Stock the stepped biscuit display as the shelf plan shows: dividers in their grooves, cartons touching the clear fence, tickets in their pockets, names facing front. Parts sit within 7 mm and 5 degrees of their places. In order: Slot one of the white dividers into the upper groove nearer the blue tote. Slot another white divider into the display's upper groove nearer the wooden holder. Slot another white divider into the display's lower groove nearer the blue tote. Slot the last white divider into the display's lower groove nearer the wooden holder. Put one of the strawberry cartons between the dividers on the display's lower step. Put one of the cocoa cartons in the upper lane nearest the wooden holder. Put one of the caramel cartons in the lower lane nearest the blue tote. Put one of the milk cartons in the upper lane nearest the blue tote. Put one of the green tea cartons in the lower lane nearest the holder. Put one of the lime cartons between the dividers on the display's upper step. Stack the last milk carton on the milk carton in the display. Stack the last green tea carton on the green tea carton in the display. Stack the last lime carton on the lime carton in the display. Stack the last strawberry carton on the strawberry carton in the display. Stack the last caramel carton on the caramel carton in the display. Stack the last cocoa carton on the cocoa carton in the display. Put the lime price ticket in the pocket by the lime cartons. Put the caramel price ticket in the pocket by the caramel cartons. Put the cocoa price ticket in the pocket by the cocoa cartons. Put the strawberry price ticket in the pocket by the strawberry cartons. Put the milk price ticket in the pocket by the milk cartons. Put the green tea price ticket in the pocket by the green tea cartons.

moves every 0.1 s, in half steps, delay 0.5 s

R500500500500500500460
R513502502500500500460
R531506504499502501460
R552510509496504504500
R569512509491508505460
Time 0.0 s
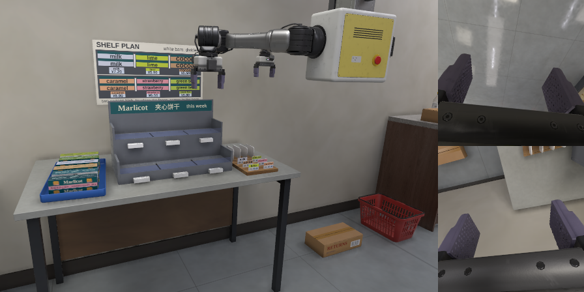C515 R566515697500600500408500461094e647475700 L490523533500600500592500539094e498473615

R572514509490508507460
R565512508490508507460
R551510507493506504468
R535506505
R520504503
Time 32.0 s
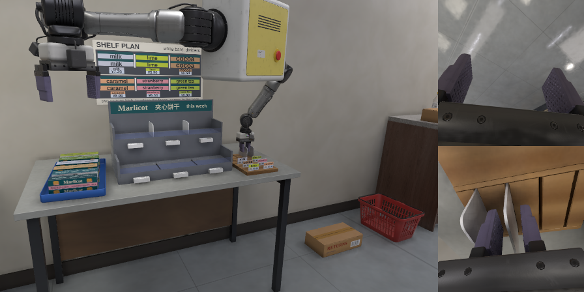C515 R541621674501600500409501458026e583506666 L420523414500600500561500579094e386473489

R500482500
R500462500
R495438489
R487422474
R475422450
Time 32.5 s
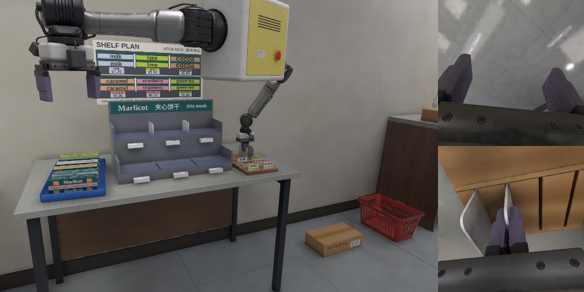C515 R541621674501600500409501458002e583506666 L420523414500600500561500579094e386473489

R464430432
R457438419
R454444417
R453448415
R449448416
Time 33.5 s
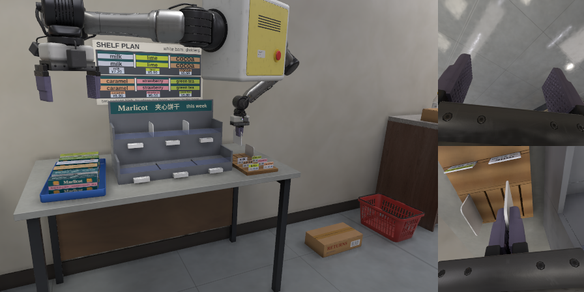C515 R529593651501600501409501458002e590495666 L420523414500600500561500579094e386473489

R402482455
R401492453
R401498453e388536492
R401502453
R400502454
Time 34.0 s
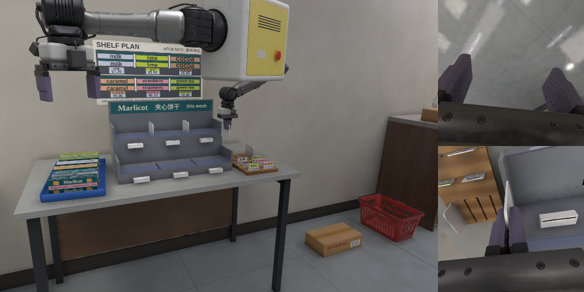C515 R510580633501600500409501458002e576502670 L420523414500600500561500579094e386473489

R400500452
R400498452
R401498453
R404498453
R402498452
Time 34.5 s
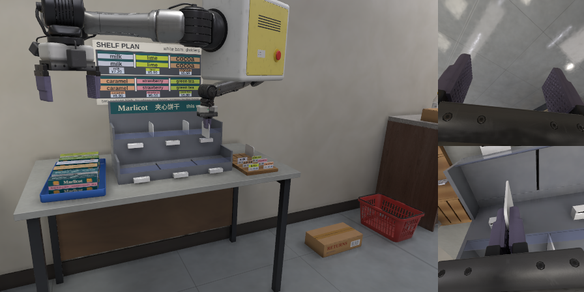C515 R484578621501600500409501458002e547512669 L420523414500600500561500579094e386473489

R401500453
R407518456
R415540459
R430566467
R446584474500500503500
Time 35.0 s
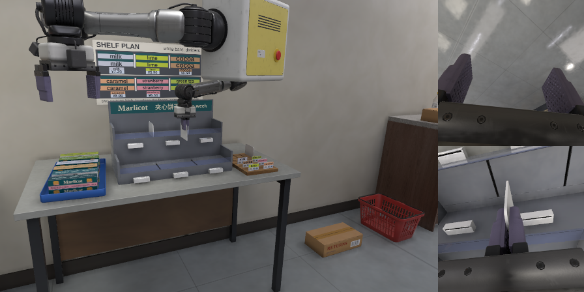C515 R458578609501600500409501458002e520519659 L420523414500600500561500579094e386473489

R468592486
R486588494
R497568500
R501546501
R503524503
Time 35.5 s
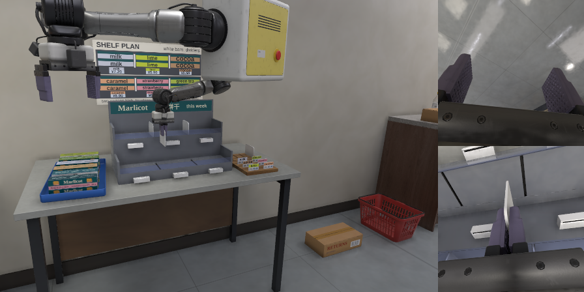C515 R434586598501600500409501458002e499523644 L420523414500600500561500579094e386473489

hold
hold
hold
R502512496
R503522492
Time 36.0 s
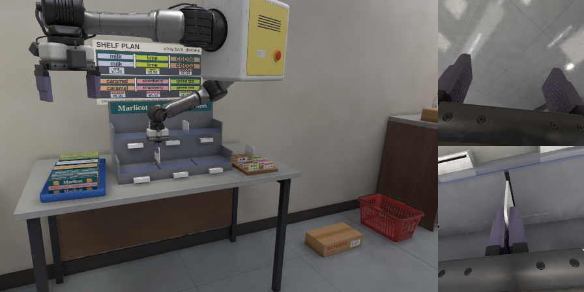C515 R429605596500600500409500458002e496530634 L420523414500600500561500579094e386473489

R503524492
R502518496
R500516500
R500516500
R500516500
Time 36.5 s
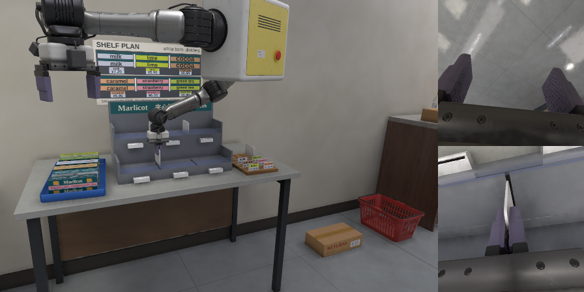C515 R430608596500600500409500458002e496531633 L420523414500600500561500579094e386473489

R500514500
R500508500
hold
hold
R500502500500500500510
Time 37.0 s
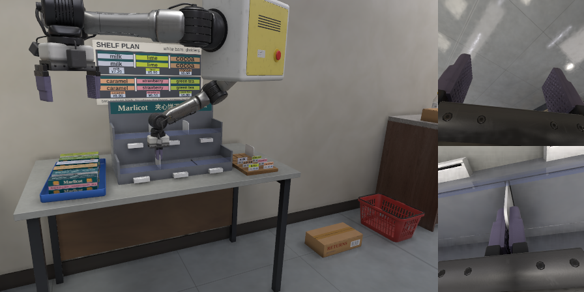C515 R430613595500600500409500458002e496533630 L420523414500600500561500579094e386473489

R500502500500500500506
hold
hold
hold
hold
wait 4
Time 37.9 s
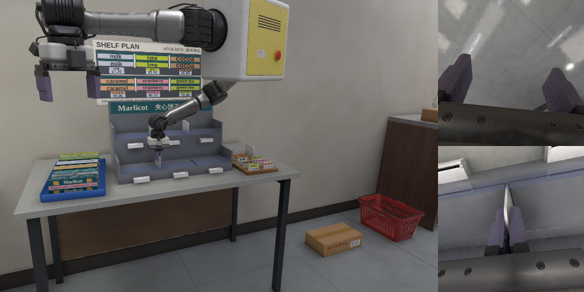C515 R430614595500600500409500458006e496534629 L420523414500600500561500579094e386473489

hold
hold
R500500500500500500520
hold
hold
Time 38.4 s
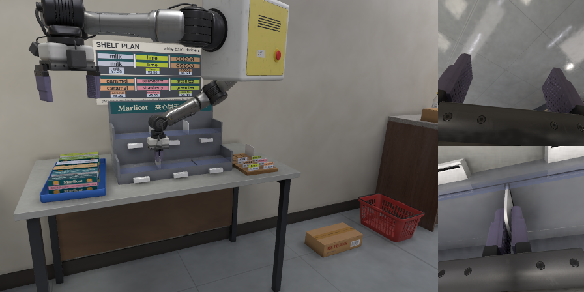C515 R430614595500600500409500458006e496534629 L420523414500600500561500579094e386473489

hold
hold
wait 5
R500484500
R500458500
R505436506
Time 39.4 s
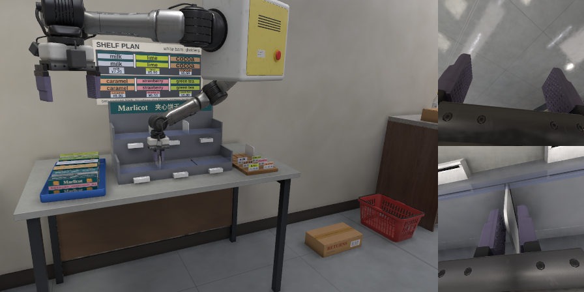C515 R430614595500600500409500458024e496534629 L420523414500600500561500579094e386473489

R518428513
R543438525
R570458539
R590478549e577492570
R599490555e588492568
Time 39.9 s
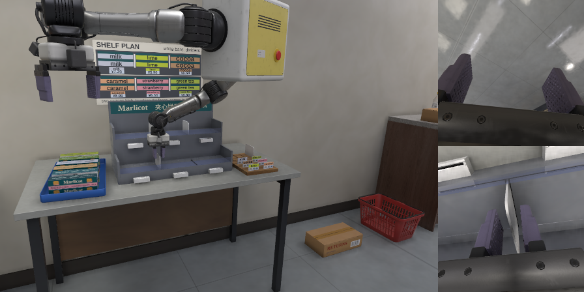C515 R430609595500600500409500458026e496533631 L420523414500600500561500579094e386473489

R600496554e592490559
R599498555
R599500555
R599502555
R597502554
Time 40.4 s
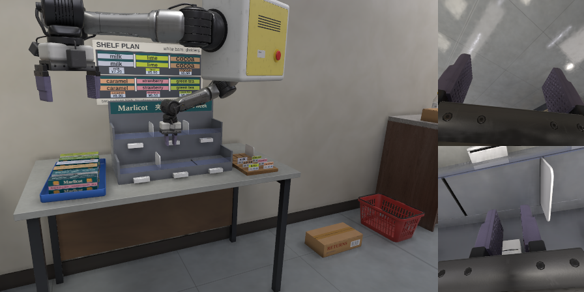C515 R446596604500600500409500458026e507527647 L420523414500600500561500579094e386473489

R597502554
R597500554
R597500554
R597502554
R597502554
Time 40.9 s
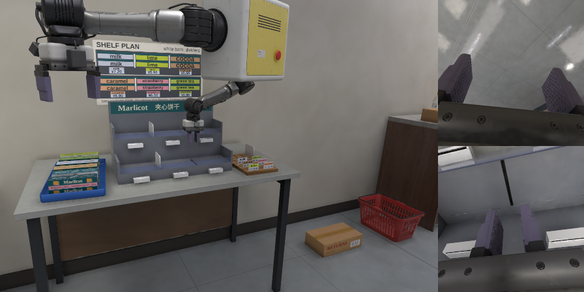C515 R472596618500600500409500458026e533523661 L420523414500600500561500579094e386473489

R599502553
R599500553
R594502557
R591502562
R586502571
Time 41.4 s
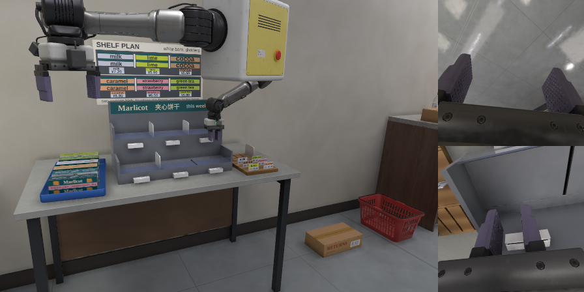C515 R498596632500600500409500458026e559514668 L420523414500600500561500579094e386473489

R581502577
R577504582
R572504583
R568510584
R567518586
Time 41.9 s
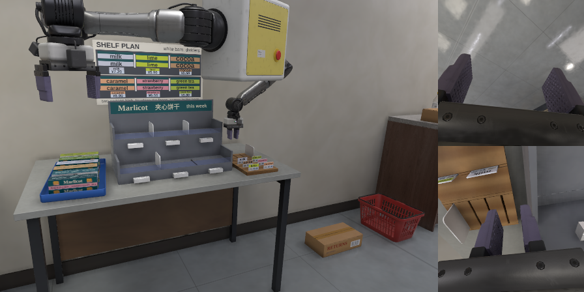C515 R524596647500600500409500458026e583501667 L420523414500600500561500579094e386473489

R557532572
R541548549
R522556526
R507548510
R501532501e479518506
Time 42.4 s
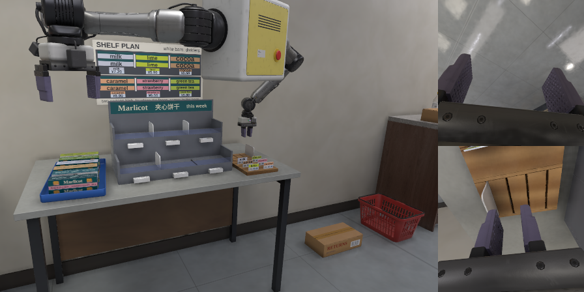C515 R543598669500600500409500458026e596490664 L420523414500600500561500579094e386473489

hold
hold
hold
hold
R500522500
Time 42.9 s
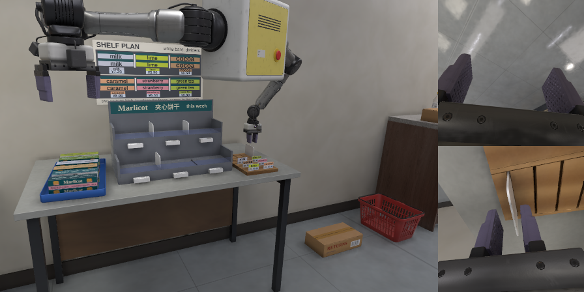C515 R551610678500600500409500458026e594494664 L420523414500600500561500579094e386473489

R500544500
R499552499
R500546500
R501528501
hold
hold
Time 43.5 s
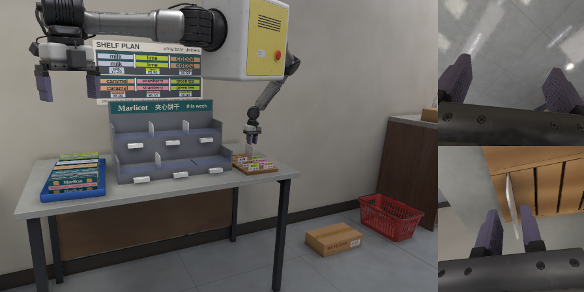C515 R551612678500600500409500458026e592496665 L420523414500600500561500579094e386473489

hold
R500500500500500500474
hold
hold
hold
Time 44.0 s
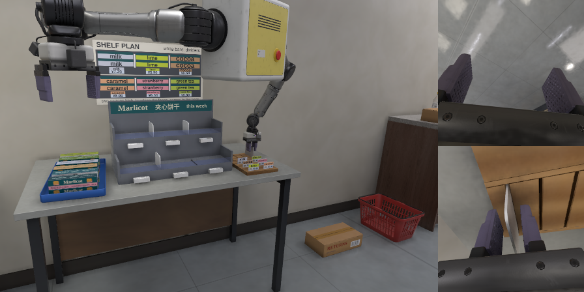C515 R551622678500600500409500458026e587503665 L420523414500600500561500579094e386473489

hold
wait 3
R500490500
R500474500
R496452496
R489432486
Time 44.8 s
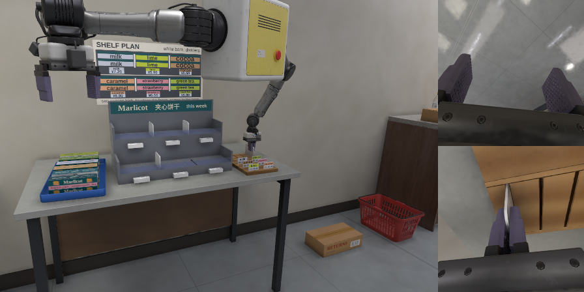C515 R551621678500600500409500458003e587503665 L420523414500600500561500579094e386473489

R476424465
R462430445
R451440431
R446446422
R444450420
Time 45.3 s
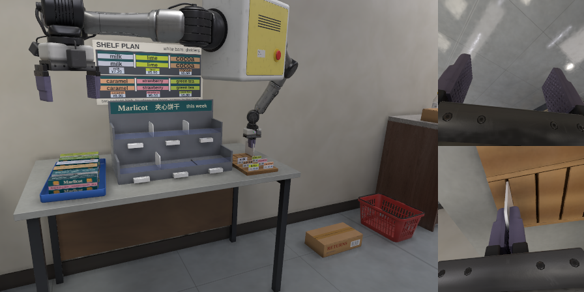C515 R551614677500600500409500458002e590499665 L420523414500600500561500579094e386473489

R443454422
R440456422
R440458422e466516513
R434458424
R430460431
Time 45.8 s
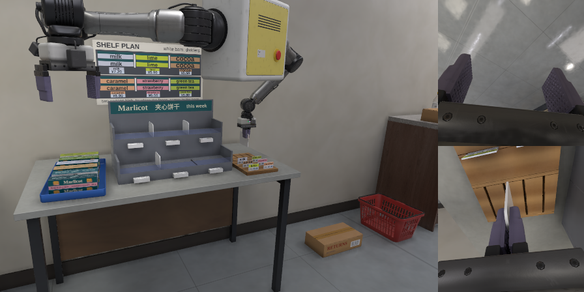C515 R539597661500600500409500458002e595491664 L420523414500600500561500579094e386473489

R423462438
R414468446
R407474453
R405482455
R402488455
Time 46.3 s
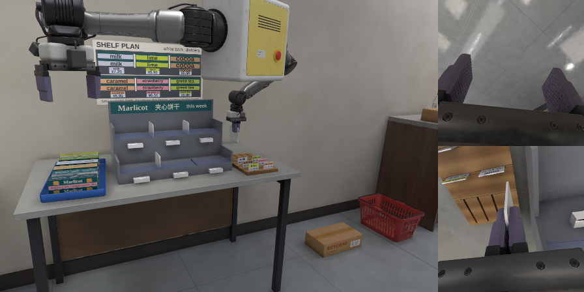C515 R523585641500600500409500458002e588495667 L420523414500600500561500579094e386473489

R404496453e388536495
R407510456
R412532459
R425556464
R440578471
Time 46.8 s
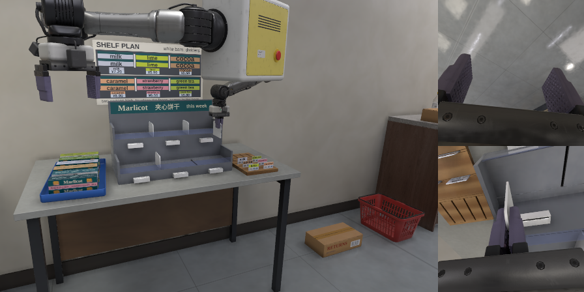C515 R499578628500600500409500458002e567505670 L420523414500600500561500579094e386473489

R461588482
R480588491
R494574497
R500554500
R500532503
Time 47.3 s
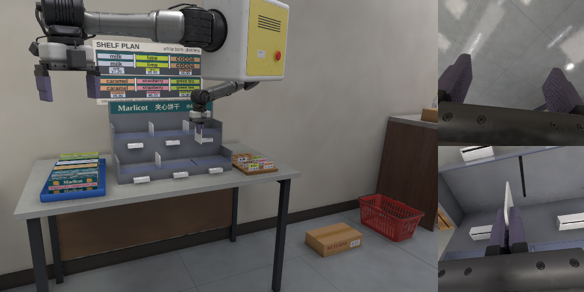C515 R476587618501600500409500458002e540517666 L420523414500600500561500579094e386473489

R501514501
hold
hold
hold
R502510496
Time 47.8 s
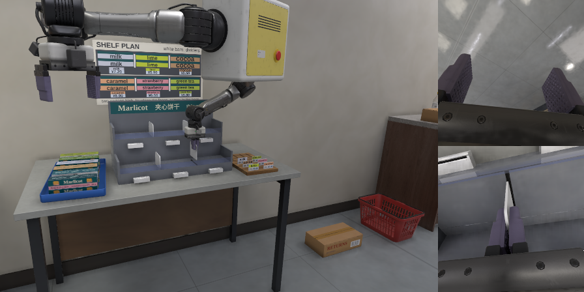C515 R472605616500600500409500458002e534527659 L420523414500600500561500579094e386473489

R505520490
R506524492
R503520497
R500516503
R499514501
R500516500
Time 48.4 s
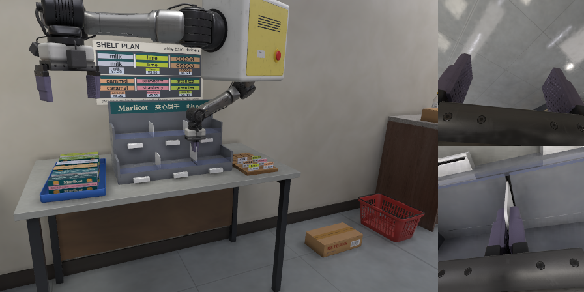C515 R472608615500600500409500458002e534528658 L420523414500600500561500579094e386473489

R500516500
hold
hold
hold
R501502499500500500510
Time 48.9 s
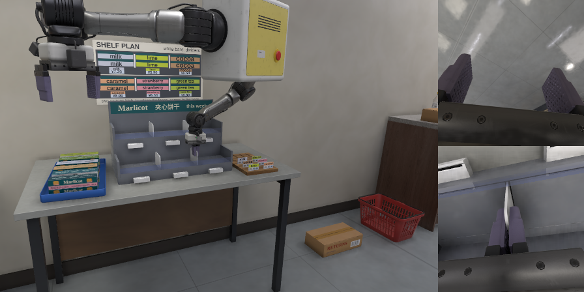C515 R473613615500600500409500458002e533530656 L420523414500600500561500579094e386473489

R501502499500500500506
hold
R500500500
hold
hold
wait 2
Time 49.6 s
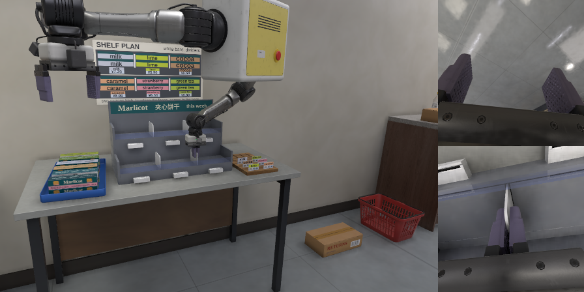C515 R473614615500600500409500458007e533531656 L420523414500600500561500579094e386473489

hold
hold
hold
hold
hold
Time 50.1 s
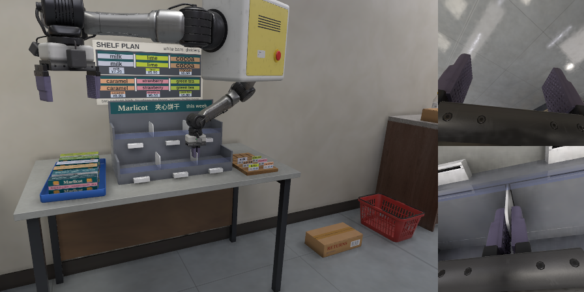C515 R473614615500600500409500458006e533531656 L420523414500600500561500579094e386473489

hold
hold
hold
R500500500500500500520
hold
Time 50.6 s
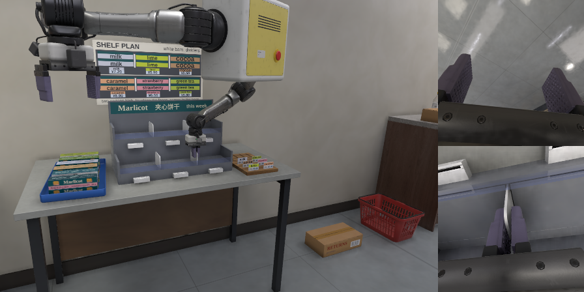C515 R473614615500600500409500458006e533531656 L420523414500600500561500579094e386473489

hold
hold
hold
hold
hold
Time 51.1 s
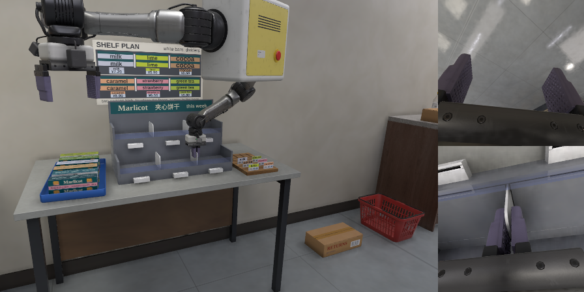C515 R473614615500600500409500458006e533531656 L420523414500600500561500579094e386473489

hold
R500486500
R500462500
R501436501497498500500
R506422503490492501500
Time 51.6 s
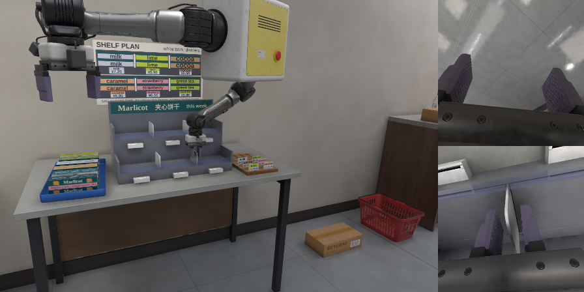C515 R473614615500600500409500458026e533531656 L420523414500600500561500579094e386473489

R513422502482486501500
R518434502474484502500
R523444504472482502500
R527448505472482499500
R530448505472482499500
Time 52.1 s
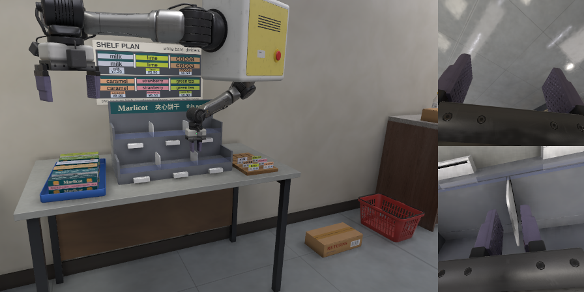C515 R473605615500600499410499457026e534528658 L420523414500600500561500579094e386473489

R530448505470484498500
R532450505472484496500
R532450508472484496500
R534450510473486495500
R535448508478488494500
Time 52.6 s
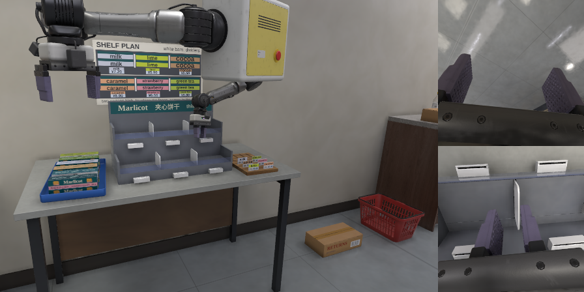C515 R479588615500597476417487445026e543517666 L420523414500600500561500579094e386473489

R531454507485492495500
R524464508492496497500
R517476506496498498500
hold
hold
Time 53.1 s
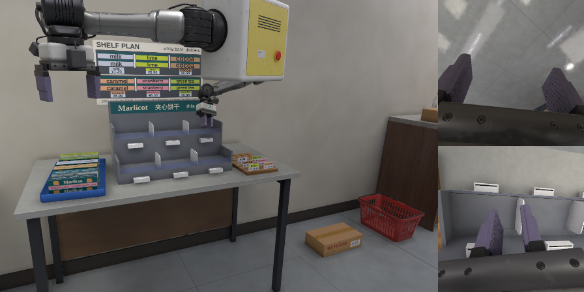C515 R488574617508588453425474439026e554509670 L420523414500600500561500579094e386473489

hold
R500500500
hold
R500490500e496484501 L500490500e500490500
R500474500e496468501 L500474500e500472500
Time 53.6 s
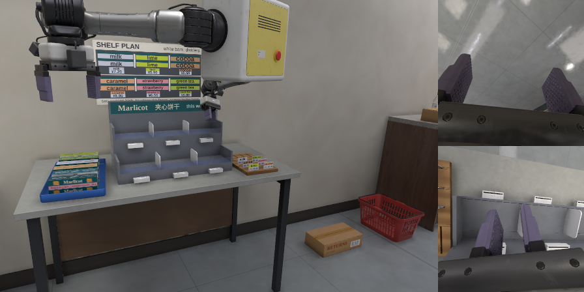C515 R492567619511585448426472438026e560505672 L420523414500600500561500579094e386473489

R499456501e499456501 L500458500e500458500
R500450500e501454501 L500450500e500454500
R500450500e501456501 L500450500e500456500
R500456500e500460500 L500456500e500460500
R500468500e499464499 L500468500e500464500
R500484500e497474497 L500482500e500474500
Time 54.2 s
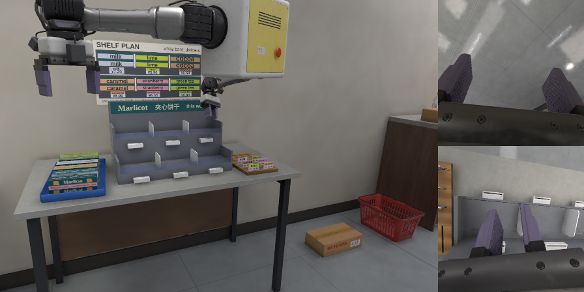C515 R492564618511585448426472438026e559501672 L420519414500600500561500579094e386471489

R500496500e499490499
hold
hold
hold
hold
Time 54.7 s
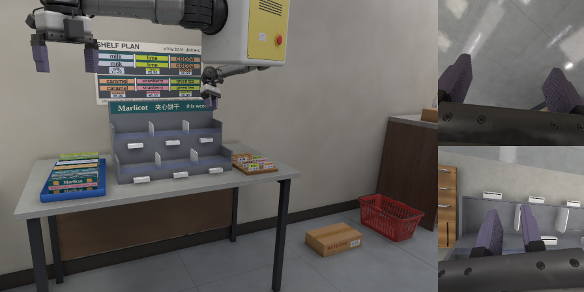C515 R492552618511585448426472438026e560490672 L420508414500600500561500579094e386460489

B501501504
B502504511
B504508521
B506511530
B508515540
B511518548
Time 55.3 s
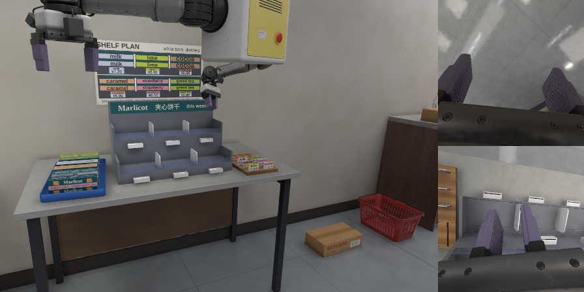C515 R492552618511585448426472438026e559489672 L420508414500600500561500579094e386459489

B514521556
B516523563
B519525569
B522526574
B525527578
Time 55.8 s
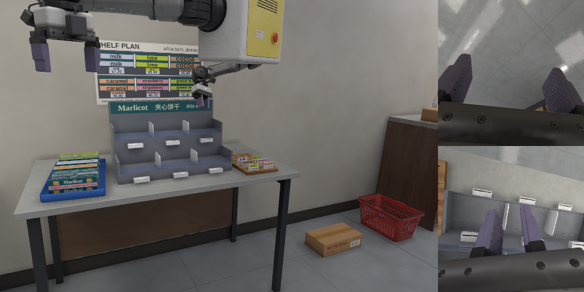C515 R480552613515585449432472432026e543489672 L426508404500600500554500584094e386458475

B527527581
B530526582
B532523583
B533521583
B533520582
